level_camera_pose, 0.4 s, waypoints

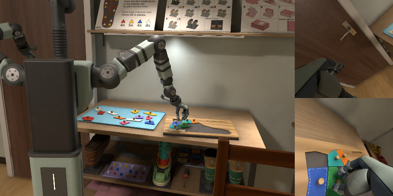R 212 526 1474, -1 100 1, 91 1 42, 19, tips 12 22 105, 20 53 107, 5 55 105, -9 34 54. L -697 247 1570, 0 100 0, 2 0 -100, 81, tips 13 10 103, 18 -89 104, 3 -89 105, -11 -90 102. Base. Camera 1364, 0 26 96, 100 -2 0
R553631619499600501591501542019t500500500i500500500m500500500r500500500 L326562642500600500502500400081t500500500i500500500m500500500r500500500 B500500500

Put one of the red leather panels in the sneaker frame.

R519630634499600500572501569023t500500499i500504498m500502500r500500501 L326562643
